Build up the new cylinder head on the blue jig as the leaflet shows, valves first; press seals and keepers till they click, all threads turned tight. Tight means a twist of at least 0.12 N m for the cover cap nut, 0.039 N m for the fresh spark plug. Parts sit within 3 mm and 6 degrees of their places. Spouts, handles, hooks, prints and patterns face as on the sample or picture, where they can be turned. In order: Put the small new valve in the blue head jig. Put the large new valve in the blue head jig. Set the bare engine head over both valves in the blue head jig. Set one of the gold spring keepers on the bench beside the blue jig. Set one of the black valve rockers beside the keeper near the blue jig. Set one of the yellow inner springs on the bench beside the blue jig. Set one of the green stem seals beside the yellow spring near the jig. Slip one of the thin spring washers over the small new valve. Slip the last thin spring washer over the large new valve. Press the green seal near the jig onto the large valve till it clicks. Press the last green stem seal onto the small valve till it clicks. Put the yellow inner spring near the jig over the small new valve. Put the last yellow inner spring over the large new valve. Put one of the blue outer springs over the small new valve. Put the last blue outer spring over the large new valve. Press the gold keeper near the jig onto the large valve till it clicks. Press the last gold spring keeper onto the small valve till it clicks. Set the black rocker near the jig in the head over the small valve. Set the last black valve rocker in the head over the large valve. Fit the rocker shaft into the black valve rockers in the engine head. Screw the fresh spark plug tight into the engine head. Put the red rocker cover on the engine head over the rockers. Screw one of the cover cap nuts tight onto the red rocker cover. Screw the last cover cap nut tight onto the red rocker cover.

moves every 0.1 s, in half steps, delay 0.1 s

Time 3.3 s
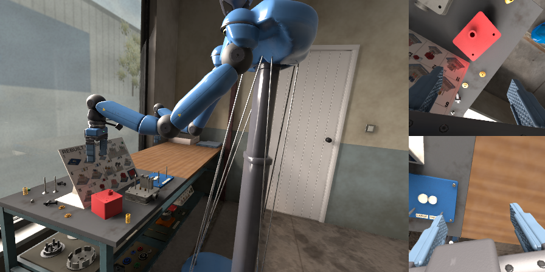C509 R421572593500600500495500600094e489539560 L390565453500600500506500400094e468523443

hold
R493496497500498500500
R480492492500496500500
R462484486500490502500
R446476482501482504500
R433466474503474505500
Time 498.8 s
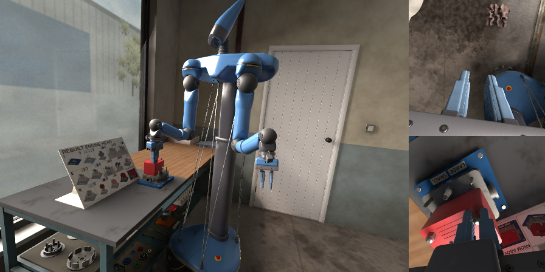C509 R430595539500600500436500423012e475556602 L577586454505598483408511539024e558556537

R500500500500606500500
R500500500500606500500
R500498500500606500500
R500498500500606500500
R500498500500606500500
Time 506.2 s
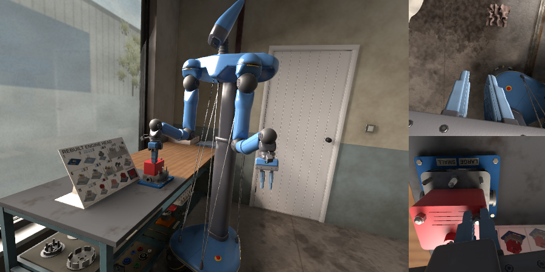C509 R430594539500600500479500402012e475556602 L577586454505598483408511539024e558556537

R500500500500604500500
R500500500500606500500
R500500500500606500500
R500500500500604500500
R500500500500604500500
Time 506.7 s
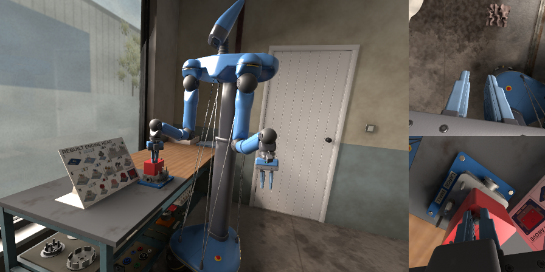C509 R430595539500600500407500463012e475556602 L577586454505598483408511539024e558556537

R500500500498606500500
R500500500498606500500
R500500500500606500500
R500498500500606500500
R500498500500606500500
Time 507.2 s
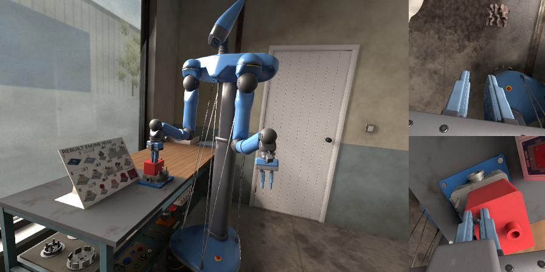C509 R430595539500600500419500558012e475556602 L577586454505598483408511539024e558556537

R500498500500606500500
R500498500500606500500
R500498500500606500500
R498498500500606500500
R498498500500604500500
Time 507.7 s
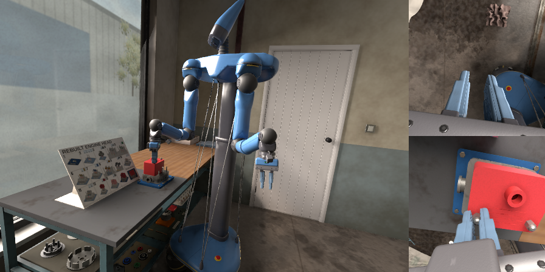C509 R430595539500600500505500600012e475556602 L577586454505598483408511539024e558556537

R500498500500606500500
R500498500500606500500
R500498502500606500500
R500498502500606500500
R500498502500606500500
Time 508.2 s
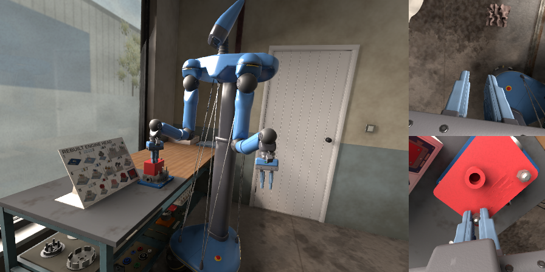C509 R430595539500600500587500550012e475556602 L577586454505598483408511539024e558556537

R500498502500604500500
R500498502500602500500
R500498502500584500500
R500498502500560500500
R500498502500532500500
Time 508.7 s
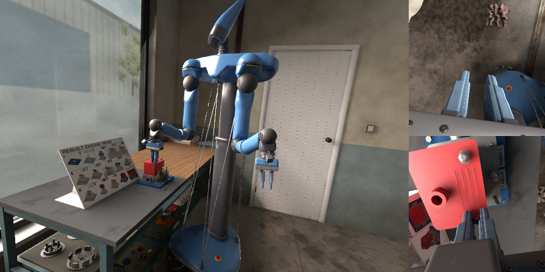C509 R430595539501600500594499465012e475556602 L577586454505598483408511539024e558556537

hold
hold
R500498502500500500510
R500498502500500500507
hold
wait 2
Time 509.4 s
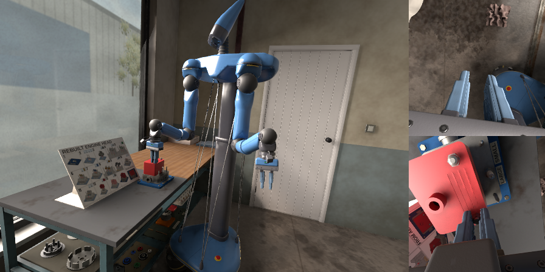C509 R430595539500600500590500456019e475556602 L577586454505598483408511539024e558556537

hold
R500500500500496500500
R500500498500484500500
R500500498500468500500
R500500500500452500500
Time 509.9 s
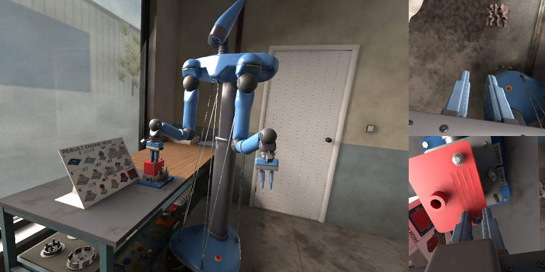C509 R430594539500600500593500464019e475556602 L577586454505598483408511539024e558556537

R500500502500438500500
R500498500500418500500
R500498500500400500500
R500500500500392500500
R500500500500392500500
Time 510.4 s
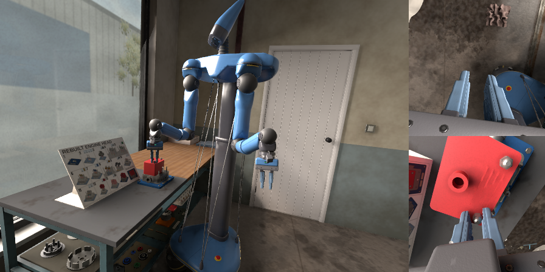C509 R430594539500600500593500537019e475556602 L577586454505598483408511539024e558556537

R500500500500390500500
R500500500500390500500
R502500500500390500500
R502498500500390500500
R500498500500390500500
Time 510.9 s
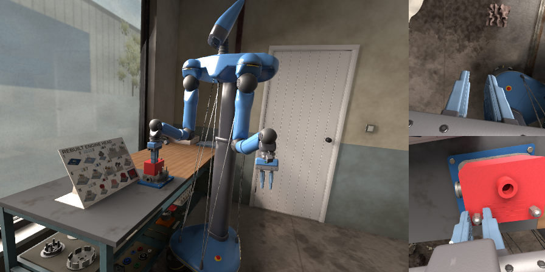C509 R430595539500600500515500599019e475556602 L577586454505598483408511539024e558556537

R500500500500392500500
R500500500500392500500
R500500500500390500500
R500500500500390500500
R500500502500390500500
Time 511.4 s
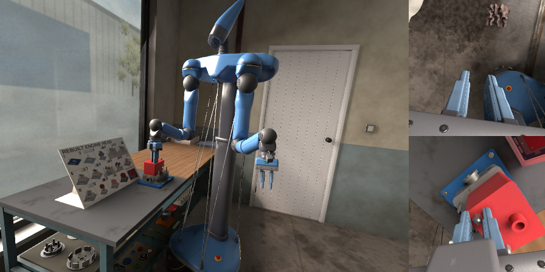C509 R430594539500600500423500564019e475556602 L577586454505598483408511539024e558556537

R500500502500390500500
R500498500500392500500
R500498500500392500500
R500500500500390500500
R500500500500390502500
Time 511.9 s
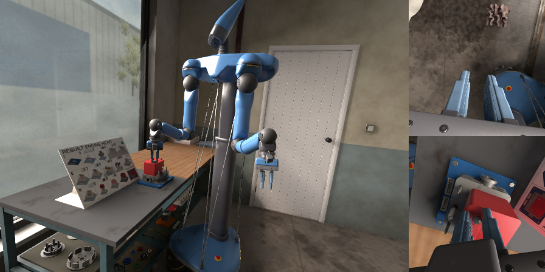C509 R430594539501600500406500467019e475556602 L577586454505598483408511539024e558556537

R500500500500390502500
R500500500500390500500
R500500500500394500500
R500498500500410500500
R500498500500430500500
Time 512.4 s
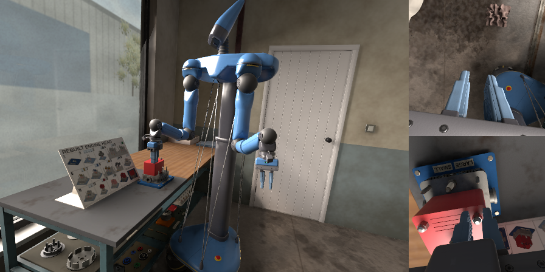C509 R430595539500600500478500402019e475556602 L577586454505598483408511539024e558556537

R500500500500456500500
R500500500500478500500
hold
hold
hold
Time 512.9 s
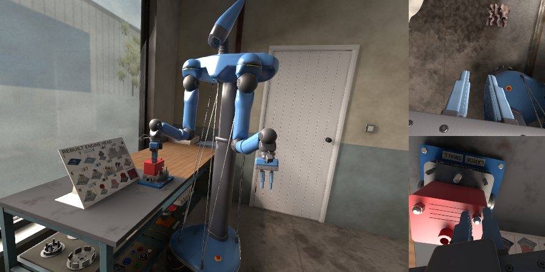C509 R430594539501600500507500400019e475556602 L577586454505598483408511539024e558556537

R500500500500500500490
hold
hold
hold
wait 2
R500500500500514500500
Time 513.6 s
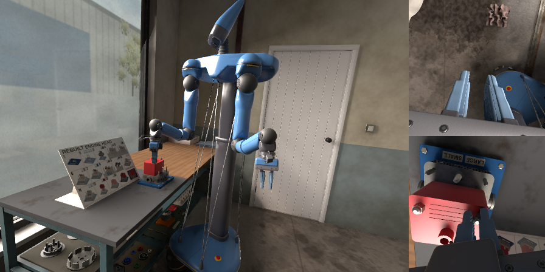C509 R430594539501600500507500400012e475556602 L577586454505598483408511539024e558556537

R500500500500540500500
R500500500500566500500
R500500500500588500500
R500500500500602500500
R500500500500606500500
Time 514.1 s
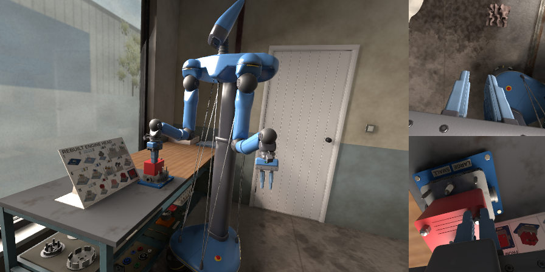C509 R430595539500600500452500412012e475556602 L577586454505598483408511539024e558556537

R500500500500606500500
R500498500500604500500
R500498500500604500500
R500498500500606500500
R500498500500606500500
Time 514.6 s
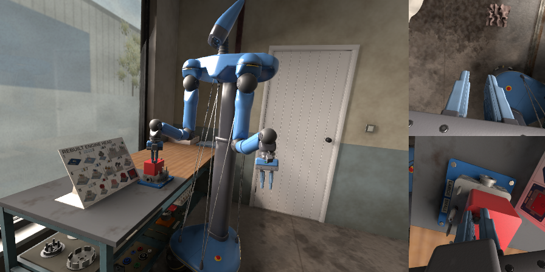C509 R430595539500600500400500492012e475556602 L577586454505598483408511539024e558556537

R500498500500606500500
R500498500500606500500
R500498500500606500500
R500498500500606500500
R500498500500606500500
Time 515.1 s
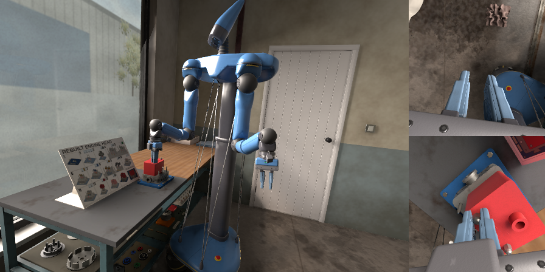C509 R430595539500600500440500580012e475556602 L577586454505598483408511539024e558556537

R500498500500604500500
R500498500500604500500
R500498500498606500500
R500498500498606500500
R500498500500606500500
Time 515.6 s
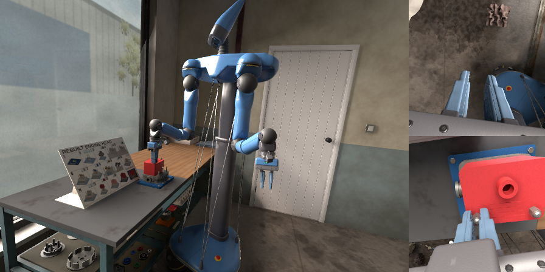C509 R430595539500600500534500594012e475556602 L577586454505598483408511539024e558556537

R500498500500606500500
R500498500500606500500
R500498500500606500500
R500498500500604500500
R500498500500604500500
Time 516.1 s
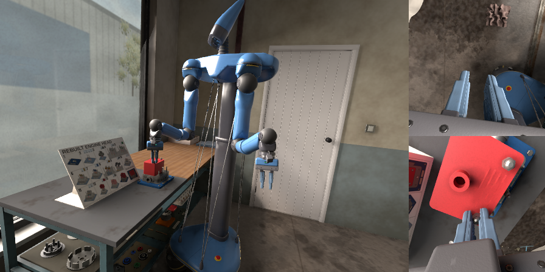C509 R430595539500600500598500522012e475556602 L577586454505598483408511539024e558556537

R500498500498594500500
R500498500498574500500
R500498500500546500500
R500498500500520500500
hold
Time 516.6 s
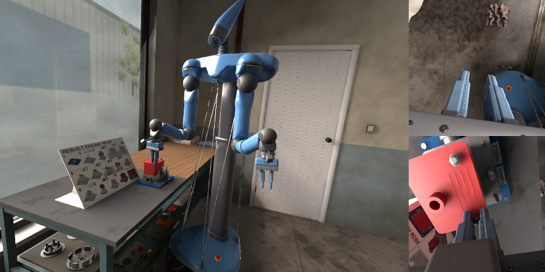C509 R430595539500600500590500457012e475556602 L577586454505598483408511539024e558556537

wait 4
R500496500
hold
hold
R500496500500500500507
hold
hold
hold
R500500502500492500500
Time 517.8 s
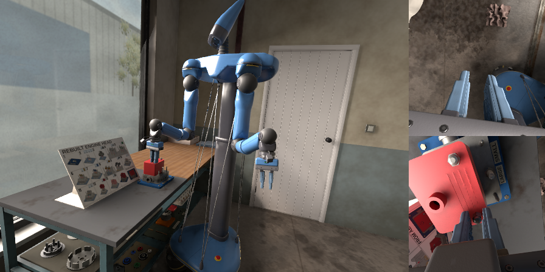C509 R430594539500600500590500456019e475556602 L577586454505598483408511539024e558556537

R500500502500476500500
R500500500500460500500
R500500500500446500500
R500500500500428500500
R500500500500406500500
